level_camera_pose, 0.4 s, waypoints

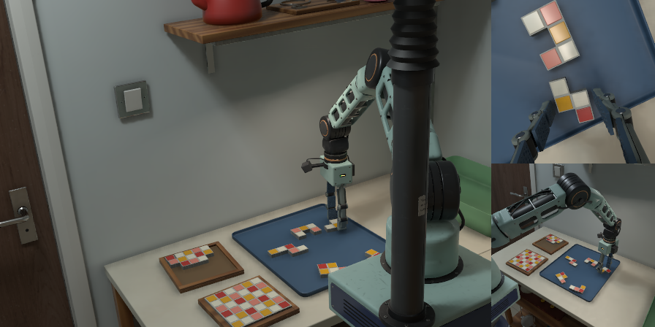R 198 850 1628, -1 100 0, -27 0 96, 61. Base. Camera 882, -3 38 93, 100 8 0
R550713657499600500473500596061 B500500500

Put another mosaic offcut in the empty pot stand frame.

R550713657499600500474500597039
